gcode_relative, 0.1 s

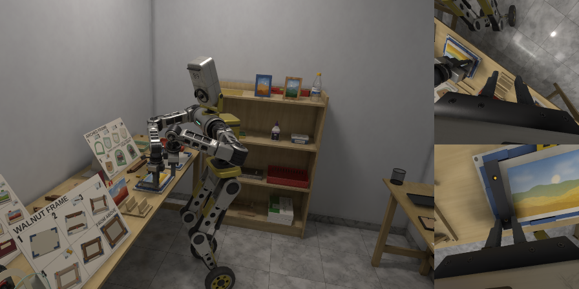R 378 114 53, 0 0 -100, -52 -85 0, 21. L 338 368 238, -5 -26 -96, 19 95 -26, 36. Base. Camera 611 1634 846, -34 -88 -34, -94 34 6

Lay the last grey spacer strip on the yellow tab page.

T1 G91 G1 X0.1 Y-0.2 Z-3.4 A0.0 B0.0 C0.0 S0.0
